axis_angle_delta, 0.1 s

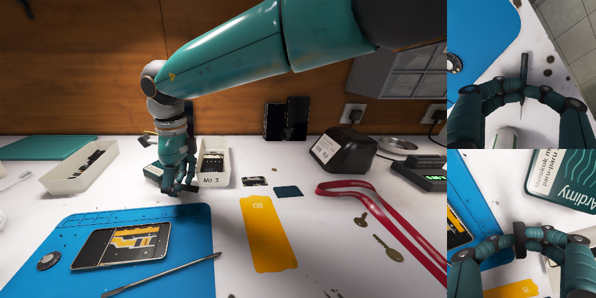R 508 96 776, 3 -1 -100, 98 -22 3, 12, tips 0 -17 130, 12 13 131, -12 12 131. L 298 374 756, 2 -1 -100, -76 65 -2, 2, tips 0 12 130, 12 -8 131, -12 -8 131. Base. Head -1 29. Camera 199 -1 1047, 88 -1 -48, -1 -100 0

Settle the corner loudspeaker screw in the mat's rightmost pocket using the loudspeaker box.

right position: -0.5 -0.2 0.4; rotation: 0.02 0.00 -1.00 15.2; gripper: 0.0; thumb: 0.0 0.2 -0.2; index: 0.0 -0.1 -0.1; middle: 0.0 -0.2 -0.1
left position: 0.0 0.0 0.0; gripper: 0.0; thumb: 0.0 -0.4 -0.3; index: 0.0 0.5 -0.3; middle: 0.0 0.5 -0.3
base: 0.0 0.0 0.0
head: 0.0 -0.2
